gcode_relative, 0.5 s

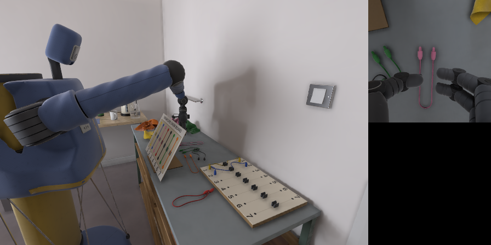R 678 364 87, 0 0 -100, -1 100 0, 22, tips 0 -23 159, 15 21 160, -15 22 160. Base. Camera 519 -889 566, 13 95 -29, 99 -14 -1

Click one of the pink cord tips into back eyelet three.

G91 G1 X-1.2 Y1.8 Z-11.1 A-0.1 B-0.1 C-0.7 S21.6
